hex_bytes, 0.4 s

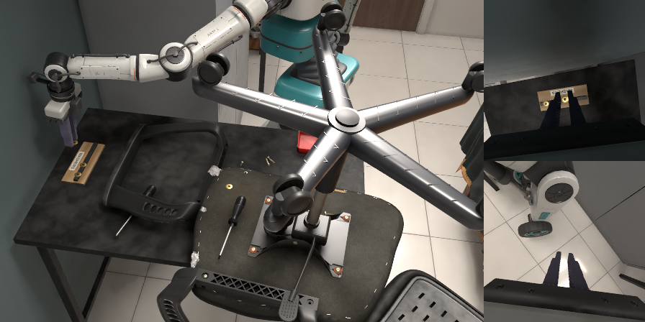R 371 1396 1834, -27 96 -11, -59 -8 80, 18. L -485 1016 1074, -9 100 1, 18 0 98, 18. Base. Camera 1845, 1 72 70, 100 -2 0

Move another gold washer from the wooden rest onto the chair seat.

800800800800800800DC7656852691800800800E05800800800
